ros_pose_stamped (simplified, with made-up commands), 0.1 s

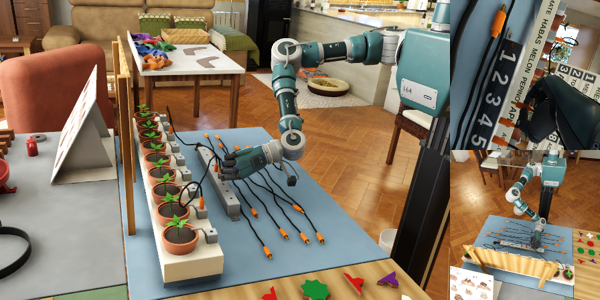R 654 -93 877, 61 -68 -41, 74 67 1, 0, tips 19 35 106, 18 56 108, 6 45 63, -10 43 56, -22 42 50. Base. Camera 998 841 1414, -32 -85 -42, -94 33 5
pose: {position: {x: 0.6543, y: -0.0934, z: 0.8774}, orientation: {x: 0.345, y: 0.765, z: -0.218, w: 0.499}}
gripper: {position: 0.0001}
thumb: {thumb_x: 0.0189, thumb_y: 0.0354, thumb_z: 0.1058}
index: {index_x: 0.0185, index_y: 0.0562, index_z: 0.1081}
middle: {middle_x: 0.0063, middle_y: 0.0449, middle_z: 0.0628}
ring: {ring_x: -0.0101, ring_y: 0.0434, ring_z: 0.0555}
little: {little_x: -0.0219, little_y: 0.0420, little_z: 0.0505}
base: {forward: 0.0000, left: 0.0000, turn_left: 0.000}

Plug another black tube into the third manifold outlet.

pose: {position: {x: 0.6548, y: -0.0935, z: 0.8777}, orientation: {x: 0.345, y: 0.765, z: -0.218, w: 0.499}}
gripper: {position: 0.0000}
thumb: {thumb_x: 0.0196, thumb_y: 0.0442, thumb_z: 0.1011}
index: {index_x: 0.0196, index_y: 0.0481, index_z: 0.1036}
middle: {middle_x: 0.0063, middle_y: 0.0449, middle_z: 0.0627}
ring: {ring_x: -0.0102, ring_y: 0.0437, ring_z: 0.0553}
little: {little_x: -0.0215, little_y: 0.0420, little_z: 0.0505}
base: {forward: 0.0000, left: 0.0001, turn_left: 0.000}
